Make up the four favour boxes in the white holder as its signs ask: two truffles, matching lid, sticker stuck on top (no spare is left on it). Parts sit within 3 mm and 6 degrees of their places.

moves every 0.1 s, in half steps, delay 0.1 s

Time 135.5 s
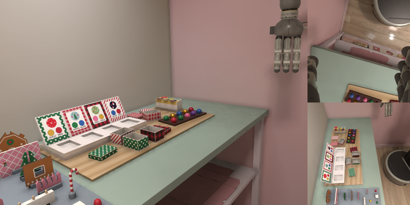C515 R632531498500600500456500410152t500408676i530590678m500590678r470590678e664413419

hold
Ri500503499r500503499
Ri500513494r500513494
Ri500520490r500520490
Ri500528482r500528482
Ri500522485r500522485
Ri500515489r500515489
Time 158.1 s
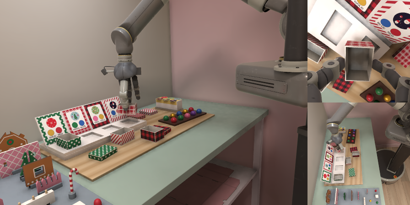C515 R467565503497600496511504599048t500463676i530611668m500534678r470615665e544439476

R437506427498534504500
R436506428498534504500
R437506427498536504500
R439508428498536504500
R440510430500534503500
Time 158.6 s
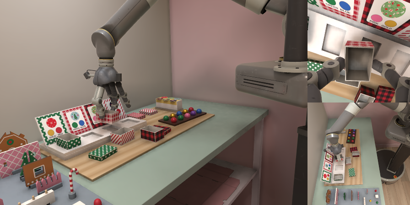C515 R449566482493600496544507590048t500463676i530612668m500534678r470615665e534443464

R450520443500530503500
R470536467500522503500
R489534488500512503500
R498516497
hold
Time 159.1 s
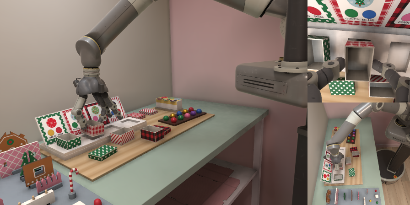C515 R438573470491600497564508576048t500463676i530612668m500534678r470615665e526451455

R502500499501500502500
hold
hold
R498500501
R497502502
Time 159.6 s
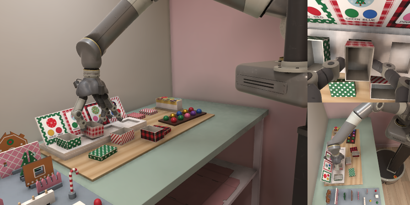C515 R438574470490599498564508576048t500463676i530612668m500534678r470615665e526451455

R497504502502502499500
R498506501
R502504499
R507502502
R506504501502500499500
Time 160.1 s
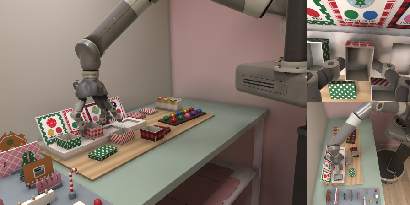C515 R438575470490600499565507576048t500463676i530612668m500534678r470615665e525452455

R500508500502500493500
R496510498503500488500
R492510499503500488500
R494508499503500490500
R497508500
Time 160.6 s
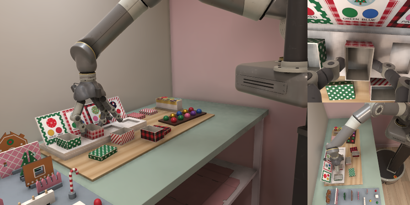C515 R437577470497600501565501576048t500463676i530612668m500534678r470615665e522457452

hold
R502502499
hold
hold
Rt500503500
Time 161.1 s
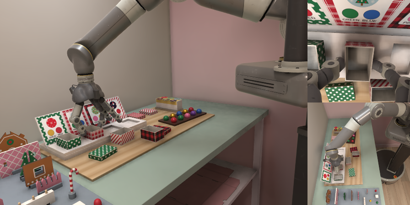C515 R437578470499600501565499576048t500463676i530611668m500534678r470615665e521459452

R500500500t500501500i500501499m500498500
R500498500t500499500i500501500m500501500
R502494499t500498500m500502500
R507476500t500497500i500502499m500503500
R516458501499500498500t500496500m500504500
R542448503t500495500i500506496m500506500r500504497
R572452503498500497500i500509493r500507494
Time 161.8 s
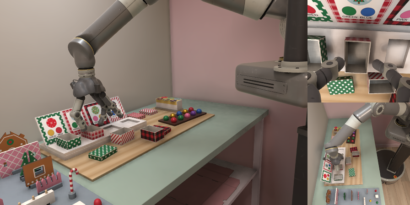C515 R440572470500600501565499576055t500459676i530612667m500538678r470615665e523455452

R592466503498500497500i500510492m500503500r500506495
R601484504496500495500i500508493r500505496
R602498506r500505496e549442518
R602504506496500495500i500503497r500505496e546450518
R602506503i500504496r500504497e544456512
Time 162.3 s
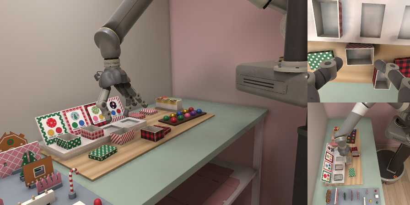C515 R466566471502600499565500576062t500456676i530621660m500541678r470621660e537435454

R602508503496500495500e542460509
R601514504496500495500e537468510
R591520504496500495500i500505496
R562530503
R531538502i500503497
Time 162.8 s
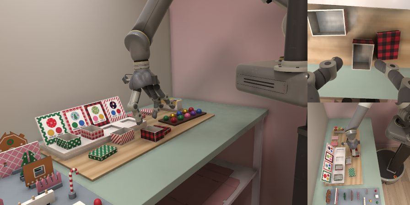C515 R492570472505600496565500576062t500456676i530623658m500541678r470624658e548424457

R512528499
hold
hold
R500500500
R498504501
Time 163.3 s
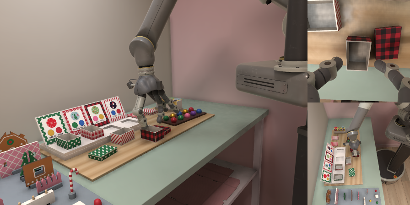C515 R495575472505600496565500576062t500456676i530625657m500541678r470624658e547426458

R500516500
R500530500
R499532498
R499526498
R500514500
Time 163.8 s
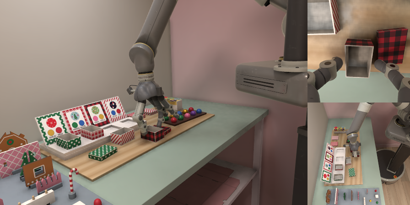C515 R495581472506600495565500576062t500456676i530625657m500541678r470624658e544429459

hold
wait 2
Rt500508500m500491500
Rt500502500i500499501m500497500
Rt500504500i500494505m500494499r500498502
Rt500505500i500500501m500494500r500501499
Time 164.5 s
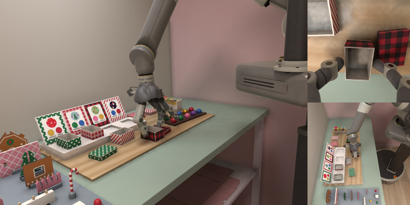C515 R494582472506600496565500576054t500460676i530625657m500537678r470624658e543430459

Ri500501499m500495500
Rt500505500m500496500
Rt500502499i500501500m500496499r500501499
Rt500503499i500494505m500494498r500498502
R500490500t500504499i500493506m500493498r500496503
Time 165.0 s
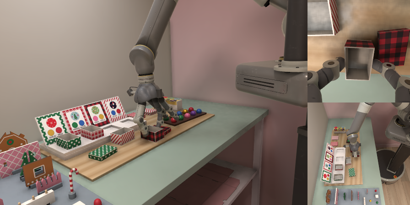C515 R494582472506600496565500576049t500462676i530625657m500534678r470623659e543430459

R498470501i500494505r500495504
R492446503i500499501m500494499r500496503
R482428509498500501500
R465428516498500504500
R444442525498500504500
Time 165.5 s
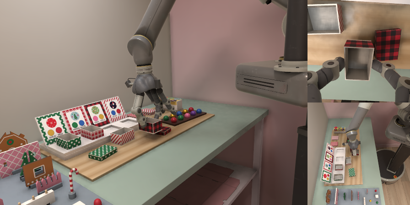C515 R492571473505600495565500576048t500462676i530615665m500533678r470613667e548425458

R427464533498500504500
R416490535498500504500
R413506538499500506500
R415514537499500506500
R418522537498500507500e461560532
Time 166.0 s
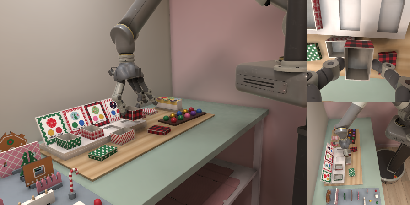C515 R472563481501600494565504576048t500462676i530616665m500533678r470612667e543430461

R422528536498500507500e464564532
R440534527499500506500e470556523
R468540514501500504500
R486532505501500504500
R497516502
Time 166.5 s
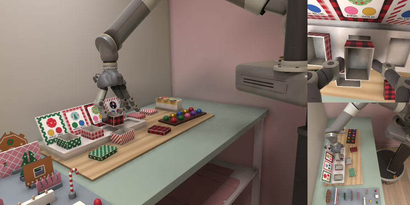C515 R455572489497600492565508576048t500462676i530616665m500533678r470612667e534447468

hold
hold
hold
R500500500501500502500
R499502498
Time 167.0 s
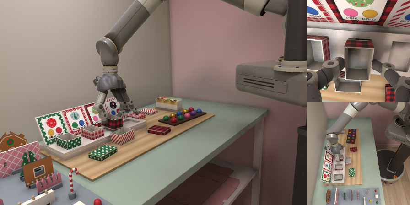C515 R454574489496600492564508576048t500462676i530616665m500533678r470612667e533447468

R499504498501500502500
R500504500
R503504500
R506504501
R504506499502500496500
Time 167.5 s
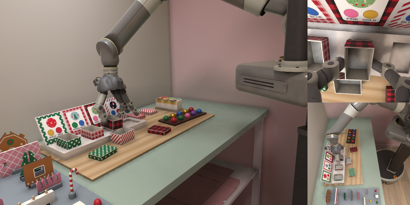C515 R454575489495600493564508576048t500462676i530616665m500533678r470612667e533447468

R499508498504500492500
R495510496504500489500
R494508499503500488500
R494506499503500490500
R497508500
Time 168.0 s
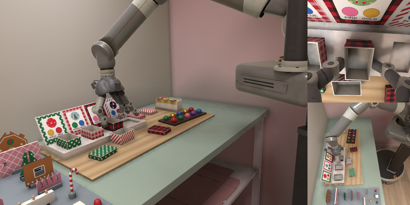C515 R454577489501600496565502576048t500462676i530616665m500533678r470612667e529452465

R499506498
R500502500
R500500500
hold
hold
R500500500499500498500t500503499m500496499r500502499
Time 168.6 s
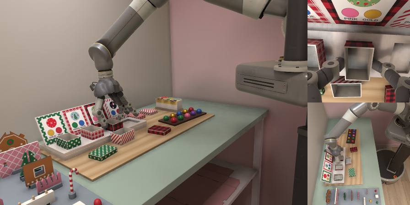C515 R453578489504600497565500576048t500462676i530616665m500533678r470612667e528454464

R500498500t500501500m500499500r500501500
Rt500499500m500501500
R501492502t500497500m500503500
R504474502t500496500m500504500
R510454503501494502500t500496500
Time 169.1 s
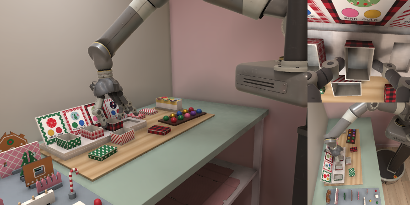C515 R454577489505600496565500576052t500461676i530616665m500536678r470612668e528454464

R528438511504470502500i500503498m500504500r500505497
R550430523506444501500t500499500i500506495r500507494
R574446535507432502500r500508494
R591470541505430504500r500509492
R598490544504430505500i500505496r500507494
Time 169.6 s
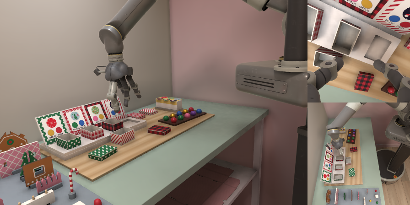C515 R467562495502600503527497596059t500458676i530620661m500540678r470619662e539438465

R599502545504430505500
R599510545504430505500i500503497
R598512544502430506500
R596514545502430506500
R594514545500432507500e583488557
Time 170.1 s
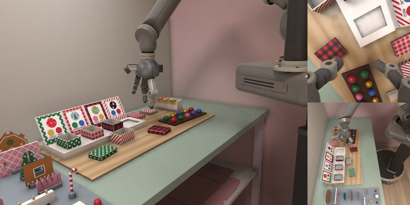C515 R494563507493600505460492591059t500458676i530624657m500540678r470624657e560424475

R588514541499438506500e586496561
R584512542499442506500
R582512539498442507500
R582512539496440505500
R581514541496440505500
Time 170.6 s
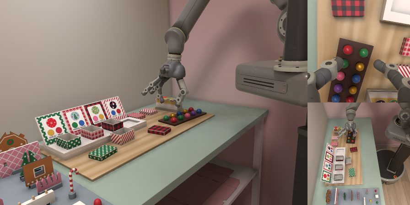C515 R517567519485599499416488553059t500458676i530625657m500540678r470624657e583423490

R584520542495438506500
R580526540494440505500
R553536528495454504500
R525540514498470501500
R507526502500486500500
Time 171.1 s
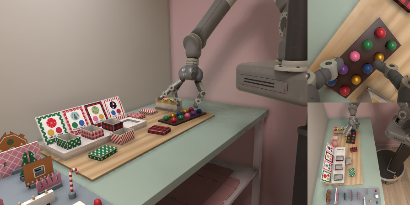C515 R536574528484598487401484505059t500458676i530625657m500540678r470624657e606433505

R500506500500496500500
hold
R500500500
R500504500t500505500m500495500
R500512500t500512500m500488500
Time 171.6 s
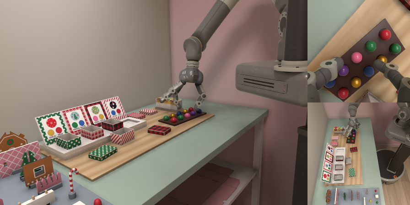C515 R536576528485598486401484501059t500458676i530625657m500540678r470624657e606436507

R500522500t500512500m500488500
R500526500t500512500m500488500
R501524502t500502499i500499501m500497499
R498520501t500504499i500494505m500494499r500494505
R498516501t500501500i500501500m500499500r500501500
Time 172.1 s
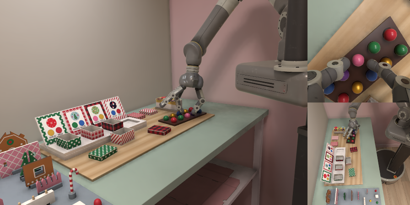C515 R536582528485598486401485501033t500470676i530624657m500526678r470624657e605439509

R500508500t500504499i500498502m500495499r500498502
Rt500503501i500503497m500499501r500503497
Rt500501500i500501499m500498500r500501499
Rt500502500i500495504m500496499r500495504
Rt500504500i500501499m500496500r500502499
